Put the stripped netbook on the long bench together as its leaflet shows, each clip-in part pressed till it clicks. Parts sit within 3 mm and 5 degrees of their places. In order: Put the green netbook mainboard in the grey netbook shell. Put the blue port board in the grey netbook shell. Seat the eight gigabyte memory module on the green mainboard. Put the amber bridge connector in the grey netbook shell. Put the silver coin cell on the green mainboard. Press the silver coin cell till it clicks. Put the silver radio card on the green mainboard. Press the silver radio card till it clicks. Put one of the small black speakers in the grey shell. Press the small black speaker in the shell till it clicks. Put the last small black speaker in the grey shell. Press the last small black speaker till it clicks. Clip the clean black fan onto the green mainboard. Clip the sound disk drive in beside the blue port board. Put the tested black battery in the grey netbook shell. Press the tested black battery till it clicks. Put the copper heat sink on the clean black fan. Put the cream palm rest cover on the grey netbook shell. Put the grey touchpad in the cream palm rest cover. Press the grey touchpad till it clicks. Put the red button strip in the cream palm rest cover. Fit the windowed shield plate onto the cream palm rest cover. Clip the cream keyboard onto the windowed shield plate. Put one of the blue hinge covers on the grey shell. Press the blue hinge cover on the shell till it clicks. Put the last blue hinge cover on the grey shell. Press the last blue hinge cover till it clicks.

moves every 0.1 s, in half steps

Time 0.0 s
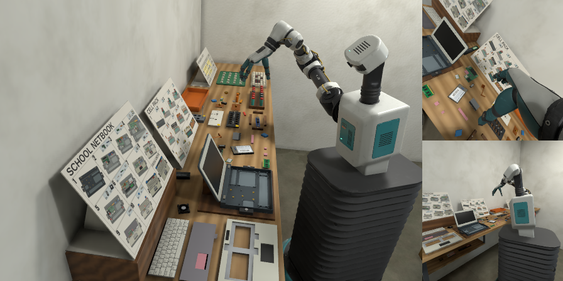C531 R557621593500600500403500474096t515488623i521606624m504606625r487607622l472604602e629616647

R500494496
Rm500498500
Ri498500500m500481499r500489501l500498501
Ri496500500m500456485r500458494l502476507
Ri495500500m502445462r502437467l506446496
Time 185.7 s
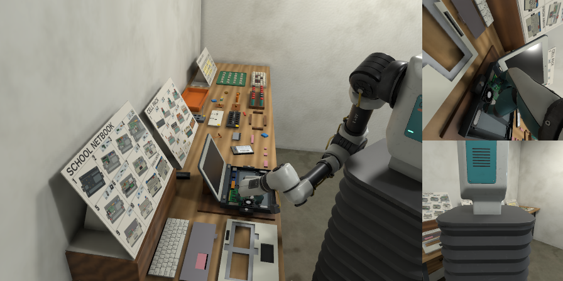C531 R543698476510589545402501519030t515516625i515578625m506544569r490540560l479539555e629644494

R503482501479496506500m500500503r500500502
R501490504470496507500m500500503r500500502l500500502
R501494504466496506500m500500503r500500502
R501496504466496506500r500500502l500500502
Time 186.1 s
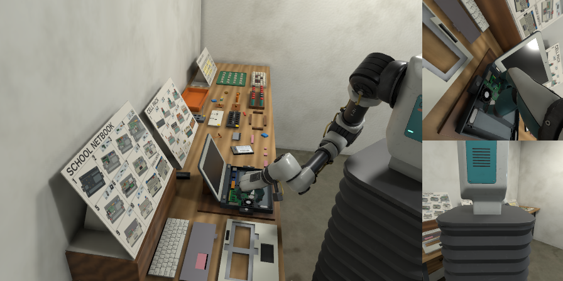C531 R544696476505596529401501517030t515516625i515578625m506544573r490541563l478539557e628636507

R501498502466496506500r500500502
R501498502466496506500r500500502l501500501
R501496502465496504500l501500501
R503496501474498503500
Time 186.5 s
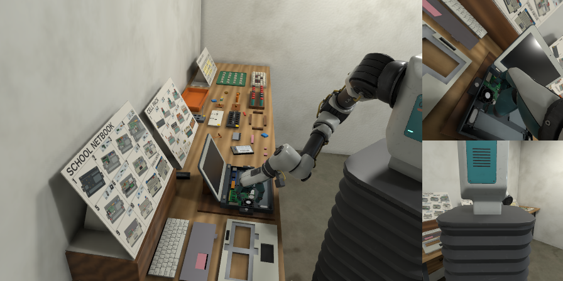C531 R544696477501600507401500514030t515516625i515578625m506544574r490541565l479539559e622620523

R502498499484498502500
hold
hold
hold
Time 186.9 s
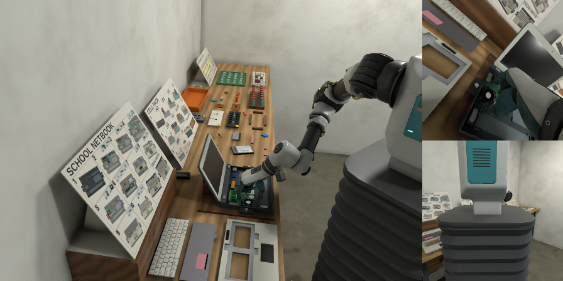C531 R544696477500600499401500513030t515516625i515578625m506544574r490541566l479539559e619614527

Rt500505500i500495500
Rt500512500i500488500
Rt500512500i500488500
Rt500502500i500498500
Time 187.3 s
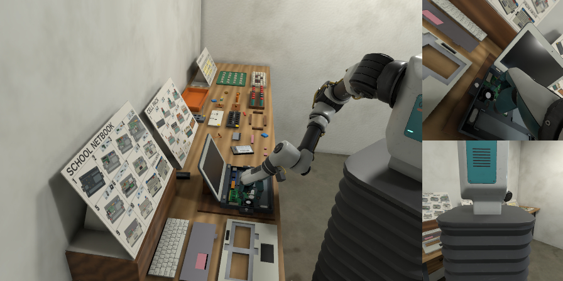C531 R544696477500600499401500513013t515527625i515567626m506544574r490541566l479539559e619614527

Rt500507498i501493498m500500499r500500499l500500499
Rt500501499i500497499m500500501r500500501l500500501
Rt501508498i501491498m500500499r500500499l500500499
Rt501511497i501488497m500500497r500500497l500500497
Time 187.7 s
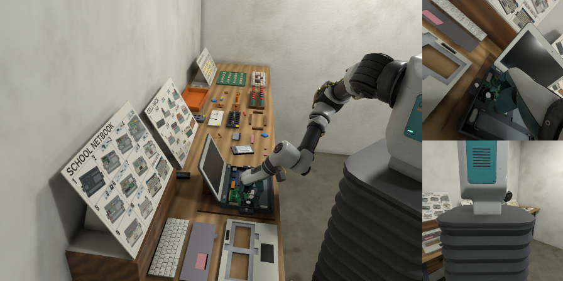C531 R544696477500600500401500513005t516531623i516560624m506544573r490541565l479539559e619614527

Rt501514496i502486496r500500497l501500497
Rt499496502i499505502m500500502r500500502l500500502
Rt499495502i499506502m500500503r500500503l500500502
Rt499492503i498510503l500500502
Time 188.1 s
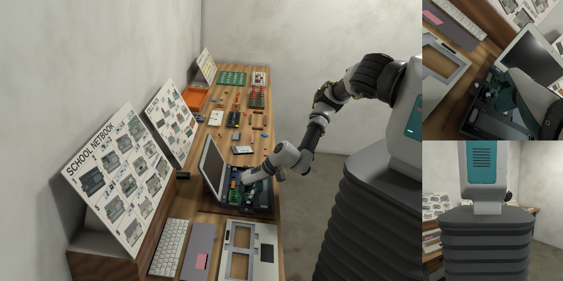C531 R544696477500600500401500513002t515534623i516559624m507544574r490540565l478539559e619614527

hold
hold
hold
R500500496502502499500
R500504496
